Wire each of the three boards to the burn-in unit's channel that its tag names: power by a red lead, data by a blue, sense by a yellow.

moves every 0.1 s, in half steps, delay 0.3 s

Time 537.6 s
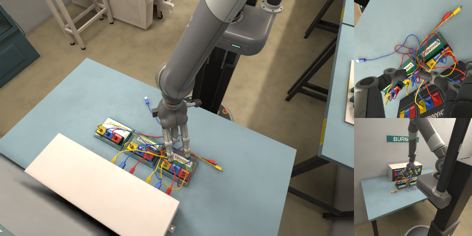C561 R492664335494600494521496402026t500474657i530624657m500523660r470625657e541511363

R480510556490544499500e439484535
R477512566494544501500e440488532
R472516573498544501500e437494531
R473518570503540501500e438498528
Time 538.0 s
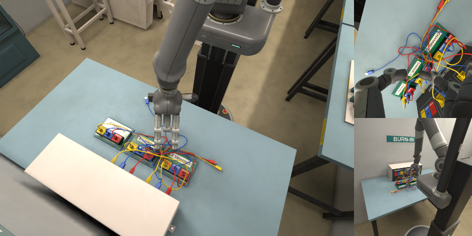C561 R488666346493599487488487402026t500474657i530624657m500523660r470625657e528506371

R474518569504534500500e445502524
R474518572504534500500e457506514
R473518575504536500500
R471520576504538500500
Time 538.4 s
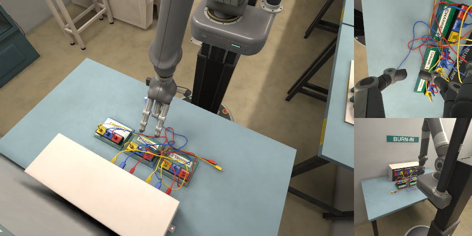C561 R483669360489599491462488408026t500474657i530624657m500523660r470625657e514506378

R473520570505544501500
R473520568507548500500
R476518561509546499500
R479516550506542499500
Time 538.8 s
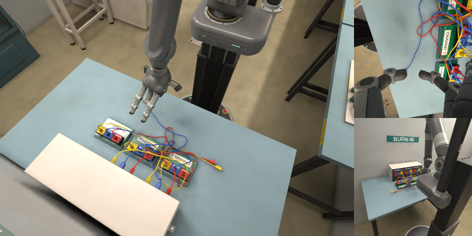C561 R477674377488599498436491424026t500474657i530624657m500523660r470625657e510509375

R485514537505536497500
R489510525505530497500
R488510523502530496500e448508550
R490514522500532493500e448514550
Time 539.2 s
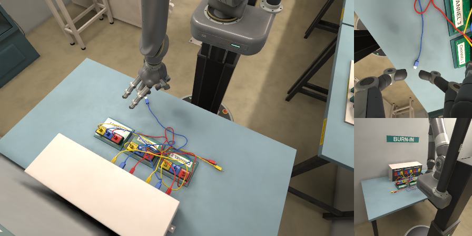C561 R472677388490599507415495448026t500474657i530624657m500523660r470625657e496511384

R493518516500526493500e452516543
R496522509501514497500e471520510
R499520505e489518486
R500508500500500500500e497508488
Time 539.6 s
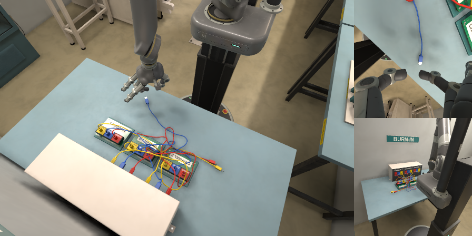C561 R470680393496599510405500468026t500474657i530624657m500523660r470625657e485514394

Re501500495
hold
R500500500
hold
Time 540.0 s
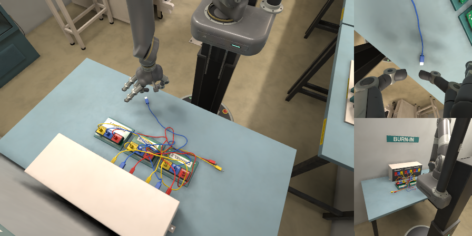C561 R470683393497599510405500470026t500474657i530624657m500523660r470625657e483516393

hold
hold
R493514500505498504500
R486530497512494509500
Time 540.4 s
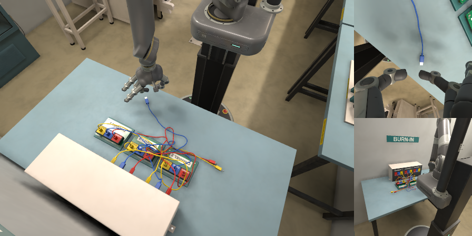C561 R470683393497599510405500470026t500474657i530624657m500523660r470625657e483516392

R487532489516492511500e545544389
R488526491518492515500e556546391
R489524497518490515500e565550395
R487524494518490515500e565552407
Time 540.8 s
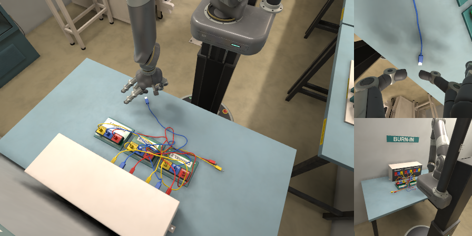C561 R468688393492598517406498467026t500474657i530624657m500523660r470625657e488522377

R486530492525488518500e563564411
R483540492538484524500e565588407
R483550492541482524500e558602414
R488554491530486519500e537596438
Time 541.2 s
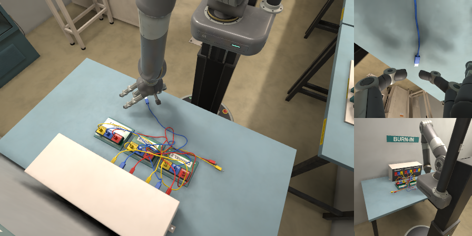C561 R465694392479593530409493459026t500474657i530624657m500523660r470625657e501534357

R491548496516492511500e521576461
R496538500
R500524500501500502500t500506500m500495500
hold
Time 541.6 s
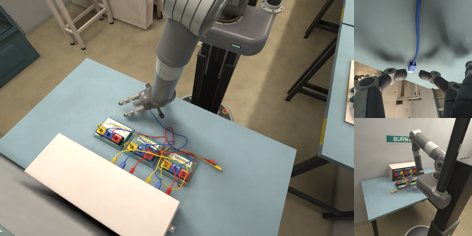C561 R461704391464580547415491449026t500474657i530624657m500523660r470625657e508554344

Rt500504501m500495500
Rt500502502m500495500
Rt500502502m500495500
R499506498t500498502m500495500
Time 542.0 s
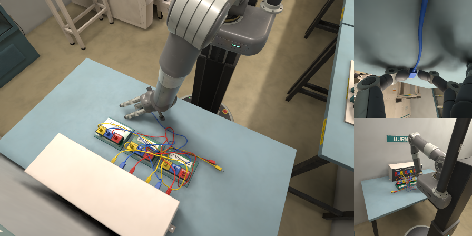C561 R461707392463580548415491449017t500479656i530626656m500519660r470625657e509557342

Rt500498501i500498502m500498499r500499501
Rt500500499i500495504m500496497r500495504
Ri500493506r500493506
Rt500502500i500493506m500495498r500492506
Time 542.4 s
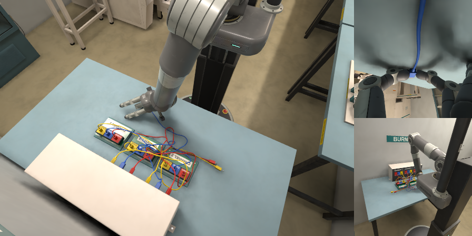C561 R461707391463580548415491449013t500479657i530625656m500516661r470624657e509557342

R500502500i500493506m500496499r500492506
R500496500i500493506r500492506
R501490502502500499500t500503500i500492506r500492505
R501484502t500504499i500492506r500492505
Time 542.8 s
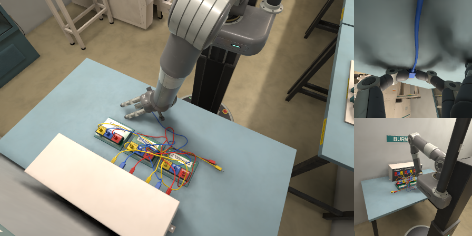C561 R461707391462580547415490449012t500479657i530623658m500515660r470616663e510557342

R501484502i500492506r500492505
R500486500t500502499i500492505m500497499
R500490500i500493505r500498501
Ri500495504m500497499r500502499
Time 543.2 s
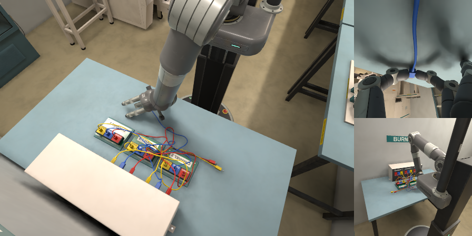C561 R461704391463580548415491448012t500480657i530615664m500515660r470607670e509554343

Ri500498501r500504498
Ri500501500r500505498
hold
R500492500t500504499i500502499m500495498r500502499
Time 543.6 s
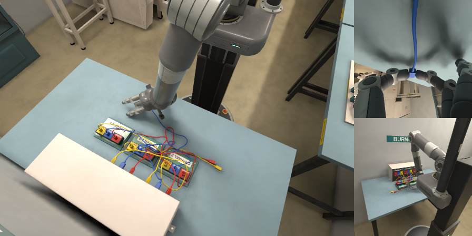C561 R461703391463580548415491449012t500480657i530608669m500515660r470608669e509552344

R500480500t500506498i500497501m500491496r500499500
R500462500t500507497i500495503m500489495r500497501
R500440500i500492504r500495503
R494426494496498498500t500507497i500492505m500489495r500492505
R487422487490492492500t500508496i500492504m500488494r500492505
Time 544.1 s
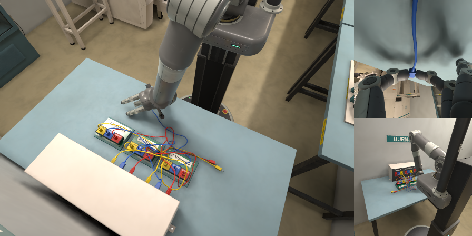C561 R461700391463580548415491449011t500480657i530608669m500515660r470609669e509548345

R483426480486482485500t500509495i500493503m500486493
R479438477483472480500t500511494i500495502m500484491r500496502
R477450474482462478500t500512494m500482490
R474458469483456480500t500513492m500480488r500498501
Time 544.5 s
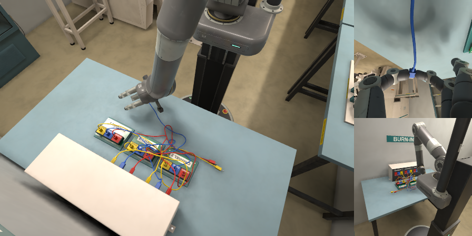C561 R459683389464584541417492445011t500481657i530599674m500514660r470601674e509527358

R473464463483454484500t500514492i500499501m500478487r500498501
R471468459486454488500
R469468456489454493500
R463468450489456497500r500499500
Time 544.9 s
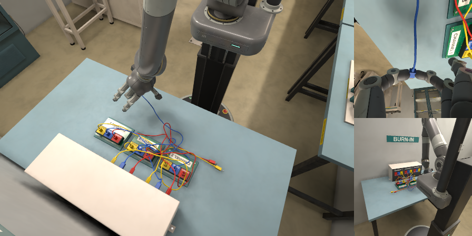C561 R453672380469594517440494420010t500481657i530596676m500514660r470598675e505513374

R462468446489460502500
R460466445490460503500e524492493
R461466444491460505500t500514491r500498500e526496482
R460464438492456507500t500513492i500499500m500480488r500498501e519496489
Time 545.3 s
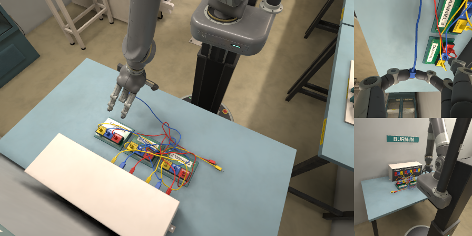C561 R447666371469595500466490406010t500481657i530595676m500514660r470596676e502508384

R459464441494460509500t500514492m500479488e504496502
R458466446494462509500m500478487e497498507
R461468447495458508500t500514491
R464472449496454509500
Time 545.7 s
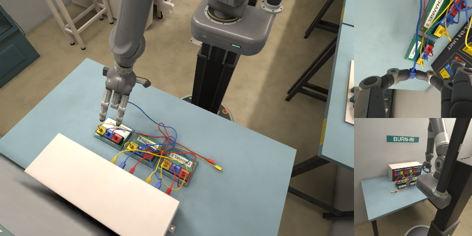C561 R437658356467593483501483402010t500481657i530594676m500514660r470595676e506507382

R468476454499450510500
R470480458500448512500
R471484459500446512500
R473490463500444512500
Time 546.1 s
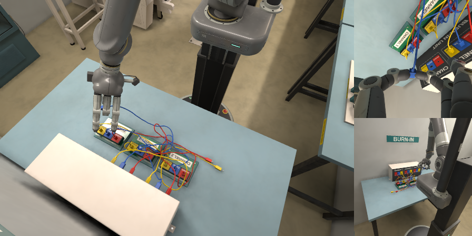C561 R430652346469591471532482407010t500481657i530594676m500514660r470594677e504507383

R475496466503444512500
R477502470503442512500
R480510470503444512500
R480522470502448511500
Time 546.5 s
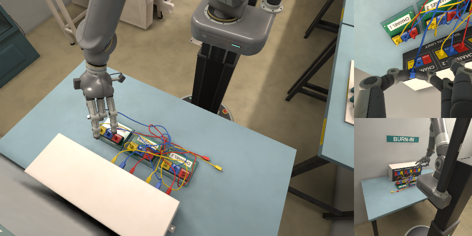C561 R423649337476589460573489433010t500481657i530594676m500514660r470594677e498511383

R482534471501458509500
R485546476500478504500
R492546479
R494536487
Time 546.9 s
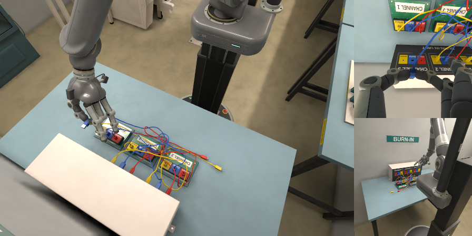C561 R420653330486588455593496463010t500481657i530594676m500514660r470594677e490518380

R497522495t500513492m500480489
Rt500512493m500482491r500499500
Rt500509495i500498501m500487494r500497501
Rt500507496m500491496r500498501
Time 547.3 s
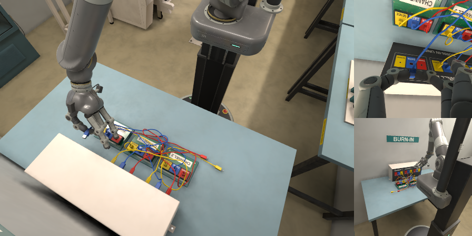C561 R418662326487588454595497468010t500481657i530594676m500514660r470594677e486525377

Ri500499500r500500499
Ri500501500m500490496r500501499
hold
hold
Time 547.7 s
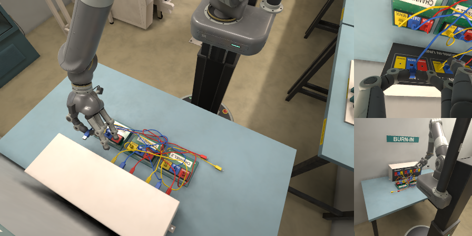C561 R418662327487588454595497468010t500481657i530593677m500515661r470592677e486525378

R501516497
R500532496
R499544494
R499546494
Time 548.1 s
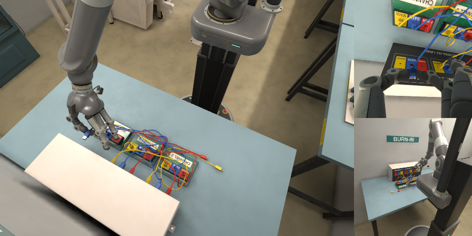C561 R418663326487588454595497468011t500481657i530594677m500515661r470593676e485526377

R499544494501498502500
R497538490
R494526487
R493512485
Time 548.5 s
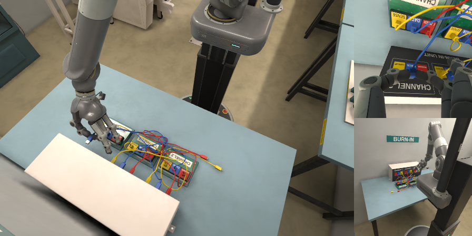C561 R418674325487588454595497469011t500481657i530594677m500515661r470593676e481532375

R496504486
R495500489
R495498491
R499500494
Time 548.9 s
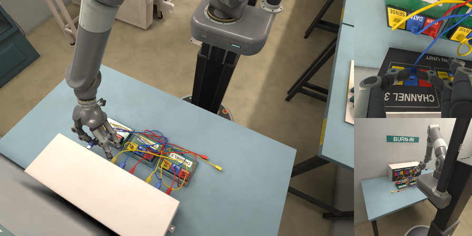C561 R417678322487588454595498469011t500481657i530594677m500515661r470593676e480537373

R498500497
hold
R499500498t500508495m500487493r500502500
Rt500510494i500501499m500485492
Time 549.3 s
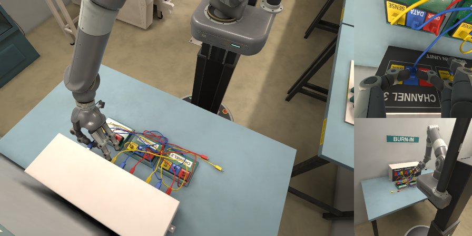C561 R416677321487588454595498469011t500481657i530594677m500515661r470593676e480537372

Rt500511494m500482491
Rt500512493m500481490
Rt500514492m500479488
Rt500514491m500478487
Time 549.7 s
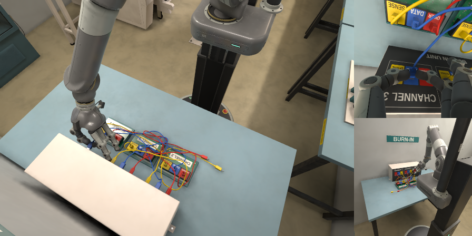C561 R416677320487588454595498469010t500482657i530594676m500515660r470594677e480537372

hold
hold
R499500494
R497500490
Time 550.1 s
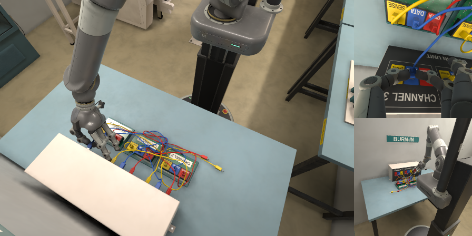C561 R416677320487588454595498469010t500482657i530595676m500514660r470594677e480537372

R497500490500496500500
R498500489500492500500
R498500489500494500500
R500500493
hold
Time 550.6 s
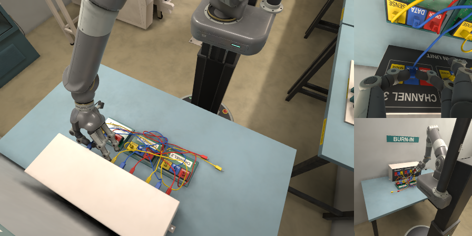C561 R415677320489588454596498472010t500482657i530595676m500515660r470594677e479538372

hold
R501500497t500518489m500472483
R500500500t500514491m500477487
Rt500505497m500492496
Rt500499500m500501500
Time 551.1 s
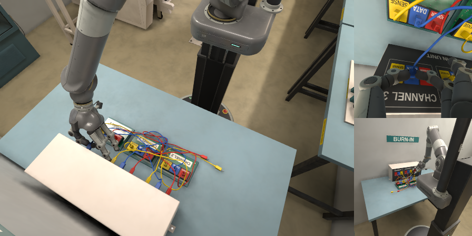C561 R415677320489588454596498472009t500482657i530595676m500514660r470595677e479538372

Rt500498500m500502500
Rt500496500m500503500
Rt500495500m500503500
Rt500491500i500514493m500508499r500507497
